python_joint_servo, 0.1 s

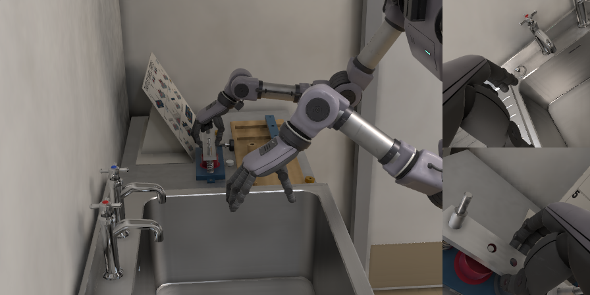R joints 23 12 74 13 -60 -4, 612 -370 80, 1 -1 -100, 100 0 1, 34, tips 15 22 124, 23 71 125, 5 71 125, -12 42 56, -28 39 51. L joints 17 41 115 38 -89 16, 520 425 293, 0 0 -100, -100 0 0, 96, tips 15 12 123, 26 -105 124, 5 -106 125, -16 -106 122, -40 -102 103. Torso joints 588. Base. Camera 634 1608 923, -3 -92 -40, -100 4 -3
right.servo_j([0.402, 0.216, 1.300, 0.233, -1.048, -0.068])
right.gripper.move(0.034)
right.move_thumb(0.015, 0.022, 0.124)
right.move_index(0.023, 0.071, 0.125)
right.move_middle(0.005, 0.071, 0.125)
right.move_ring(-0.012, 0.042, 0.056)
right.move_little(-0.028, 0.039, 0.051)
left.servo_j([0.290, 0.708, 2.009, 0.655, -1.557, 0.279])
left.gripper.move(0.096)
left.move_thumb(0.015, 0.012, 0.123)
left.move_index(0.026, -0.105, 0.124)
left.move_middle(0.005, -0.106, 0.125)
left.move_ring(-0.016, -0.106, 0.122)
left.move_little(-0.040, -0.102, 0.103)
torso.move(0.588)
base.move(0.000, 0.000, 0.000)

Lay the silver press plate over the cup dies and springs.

right.servo_j([0.401, 0.211, 1.266, 0.231, -1.013, -0.075])
right.gripper.move(0.019)
right.move_thumb(0.019, 0.055, 0.113)
right.move_index(0.022, 0.053, 0.120)
right.move_middle(0.005, 0.055, 0.119)
right.move_little(-0.027, 0.040, 0.051)
left.servo_j([0.290, 0.706, 2.008, 0.654, -1.557, 0.279])
